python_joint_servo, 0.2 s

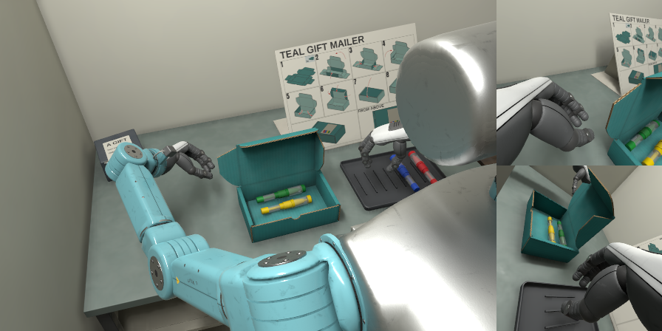R joints 60 49 -64 107 69 -52 0, 493 -143 951, 4 8 -100, 62 78 9, 36, tips 15 22 125, 21 73 125, 4 72 125. L joints 51 24 -3 54 70 -80 -9, 606 257 964, -19 -69 -70, -97 24 2, 14, tips 15 -32 124, 21 -61 126, 4 -61 126. Torso joints 342. Base. Camera -176 325 1666, 73 -16 -67, -28 -96 -7
right.servo_j([1.050, 0.859, -1.116, 1.873, 1.198, -0.913, 0.004])
right.gripper.move(0.036)
right.move_thumb(0.015, 0.022, 0.125)
right.move_index(0.021, 0.073, 0.125)
right.move_middle(0.004, 0.072, 0.125)
left.servo_j([0.895, 0.411, -0.045, 0.938, 1.216, -1.402, -0.161])
left.gripper.move(0.014)
left.move_thumb(0.015, -0.032, 0.124)
left.move_index(0.021, -0.061, 0.126)
left.move_middle(0.004, -0.061, 0.126)
torso.move(0.342)
base.move(0.000, 0.000, 0.000)

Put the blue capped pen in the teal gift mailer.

right.servo_j([1.076, 0.892, -1.101, 1.744, 1.460, -0.933, -0.389])
right.move_thumb(0.015, 0.021, 0.125)
left.move_index(0.021, -0.062, 0.126)
